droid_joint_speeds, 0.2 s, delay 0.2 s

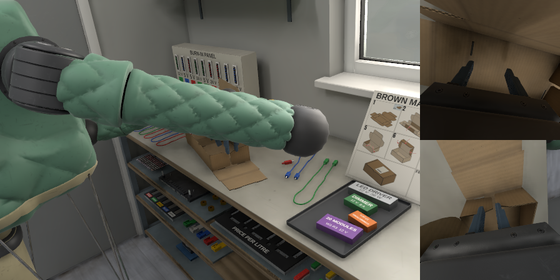R joints 65 35 -88 107 -116 74 4, 694 -24 75, 9 16 -98, -94 35 -3, 24. L joints 30 31 -41 104 38 -91 25, 756 156 41, 23 -10 -97, -31 -95 2, 70. Torso joints 778. Base. Camera -112 -1029 699, 53 75 -41, 77 -62 -13

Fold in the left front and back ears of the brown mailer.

[0.00, 0.00, 0.00, 0.00, 0.00, 0.00, 0.00, 0.78, -0.01, 0.11, 0.34, -0.26, 0.51, -0.19, 0.05, 1.00, 0.001, 0.000, 0.000, 0.00]
